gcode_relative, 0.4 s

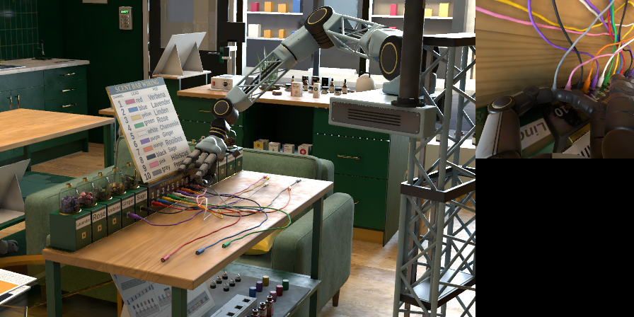R 722 195 920, -9 52 -85, -31 80 52, 3, tips 0 -15 158, 30 108 170, 0 12 160, -30 118 162. Base. Camera -1015 1937 1569, 65 -73 -22, -74 -67 2

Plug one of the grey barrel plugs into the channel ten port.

G91 G1 X-0.8 Y-0.7 Z0.0 A0.0 B0.0 C0.0 S6.0
M100 (thumb) 0.0 -10.1 5.1
M100 (middle) 0.0 15.0 8.1
M100 (ring) 0.0 3.5 -3.0
